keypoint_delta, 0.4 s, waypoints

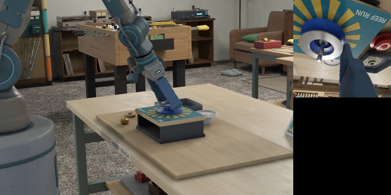R 42 351 1501, 34 91 26, -41 -11 91, 90. Camera 460, -1 22 98, 100 4 0

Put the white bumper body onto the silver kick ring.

R501458504499501497499502497
